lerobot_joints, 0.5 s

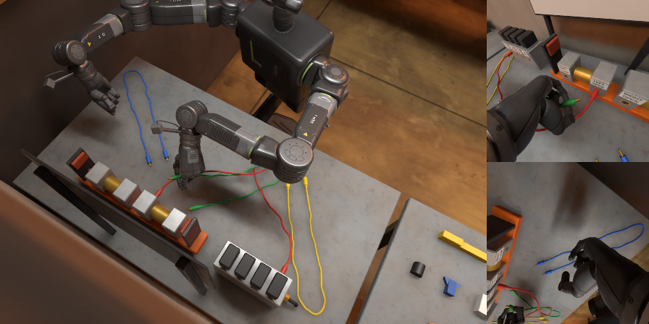R joints 100 39 -74 62 -72 101 -66, 588 -202 982, -11 87 -47, -2 -48 -88, 15, tips 18 26 106, 17 68 108, 6 43 74, -10 40 66, -21 39 60. L joints 107 23 -91 97 -119 103 -34, 581 93 944, 34 -24 -91, -39 -92 10, 2, tips 18 -36 106, 19 -59 108, 6 -45 63, -10 -42 56, -22 -42 51. Torso joints 197. Base. Camera 748 528 1943, -32 -30 -90, -72 69 2
{"right_j1.pos": 100.4, "right_j2.pos": 39.0, "right_j3.pos": -73.6, "right_j4.pos": 61.9, "right_j5.pos": -71.9, "right_j6.pos": 101.4, "right_j7.pos": -65.6, "right_grip.pos": 15, "right_thumb_x.pos": 17.6, "right_thumb_y.pos": 26.2, "right_thumb_z.pos": 106.4, "right_index_x.pos": 17.4, "right_index_y.pos": 68.2, "right_index_z.pos": 107.7, "right_middle_x.pos": 6.5, "right_middle_y.pos": 43.4, "right_middle_z.pos": 73.8, "right_ring_x.pos": -10.0, "right_ring_y.pos": 40.0, "right_ring_z.pos": 65.9, "right_little_x.pos": -21.1, "right_little_y.pos": 38.7, "right_little_z.pos": 60.0, "left_j1.pos": 106.8, "left_j2.pos": 23.4, "left_j3.pos": -90.9, "left_j4.pos": 97.5, "left_j5.pos": -118.9, "left_j6.pos": 103.0, "left_j7.pos": -34.2, "left_grip.pos": 2, "left_thumb_x.pos": 17.6, "left_thumb_y.pos": -35.6, "left_thumb_z.pos": 105.8, "left_index_x.pos": 19.5, "left_index_y.pos": -59.4, "left_index_z.pos": 107.6, "left_middle_x.pos": 6.4, "left_middle_y.pos": -45.2, "left_middle_z.pos": 62.8, "left_ring_x.pos": -10.0, "left_ring_y.pos": -42.3, "left_ring_z.pos": 56.2, "left_little_x.pos": -21.8, "left_little_y.pos": -41.6, "left_little_z.pos": 51.3, "t1.pos": 197.0, "forward.pos": 0.0, "left.pos": 0.0, "turn_left.pos": 0.0}

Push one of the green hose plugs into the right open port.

{"right_j1.pos": 100.3, "right_j2.pos": 39.0, "right_j3.pos": -73.6, "right_j4.pos": 61.9, "right_j5.pos": -71.9, "right_j6.pos": 101.3, "right_j7.pos": -65.6, "right_grip.pos": 15, "right_thumb_x.pos": 17.6, "right_thumb_y.pos": 26.1, "right_thumb_z.pos": 106.4, "right_index_x.pos": 17.4, "right_index_y.pos": 67.9, "right_index_z.pos": 107.7, "right_middle_x.pos": 6.5, "right_middle_y.pos": 43.7, "right_middle_z.pos": 73.6, "right_ring_x.pos": -10.0, "right_ring_y.pos": 40.0, "right_ring_z.pos": 65.8, "right_little_x.pos": -20.9, "right_little_y.pos": 38.6, "right_little_z.pos": 60.1, "left_j1.pos": 109.3, "left_j2.pos": 13.8, "left_j3.pos": -93.0, "left_j4.pos": 84.2, "left_j5.pos": -105.4, "left_j6.pos": 101.5, "left_j7.pos": -16.4, "left_grip.pos": 0, "left_thumb_x.pos": 18.6, "left_thumb_y.pos": -45.6, "left_thumb_z.pos": 99.8, "left_index_x.pos": 20.9, "left_index_y.pos": -49.3, "left_index_z.pos": 102.6, "left_middle_x.pos": 6.4, "left_middle_y.pos": -44.5, "left_middle_z.pos": 62.6, "left_ring_x.pos": -10.0, "left_ring_y.pos": -43.3, "left_ring_z.pos": 55.2, "left_little_x.pos": -21.4, "left_little_y.pos": -41.6, "left_little_z.pos": 51.3, "t1.pos": 198.0, "forward.pos": 0.0, "left.pos": 0.0, "turn_left.pos": 0.0}
